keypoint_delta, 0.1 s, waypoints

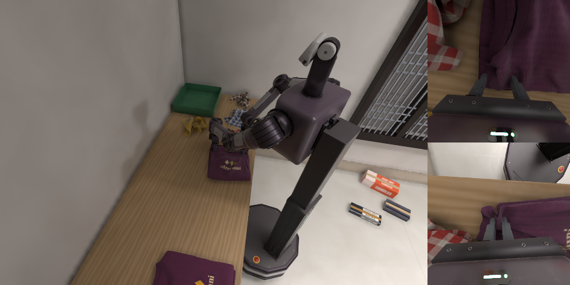R 230 1123 1038, -1 100 0, -7 0 -100, 12. L 34 1117 1077, -2 100 -9, -7 -9 -99, 53. Base. Camera 1145, 2 70 71, 100 -2 0

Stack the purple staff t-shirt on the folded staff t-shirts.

R500504499503499493504499504 L499504500501500505500499496 B500500500
